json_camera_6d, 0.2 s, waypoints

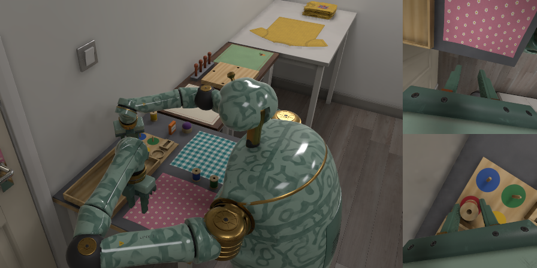R -289 28 1571, -10 58 81, 96 -17 24, 40. L -188 215 1159, -1 80 59, 89 28 -37, 36. Base. Camera 1004, 1 -80 -60
{"right": {"position": [-0.289, 0.028, 1.571], "rotation": [-0.272, -0.799, 0.537, 0.957, -0.167, 0.237], "gripper": 0.040}, "left": {"position": [-0.188, 0.215, 1.159], "rotation": [0.459, -0.525, 0.716, 0.888, 0.279, -0.365], "gripper": 0.036}, "base": [0.000, 0.000, 0.000]}

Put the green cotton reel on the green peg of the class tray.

{"right": {"position": [-0.288, 0.019, 1.564], "rotation": [-0.273, -0.798, 0.537, 0.957, -0.166, 0.240], "gripper": 0.040}, "left": {"position": [-0.188, 0.215, 1.159], "rotation": [0.459, -0.525, 0.716, 0.888, 0.279, -0.365], "gripper": 0.036}, "base": [0.000, 0.000, 0.000]}
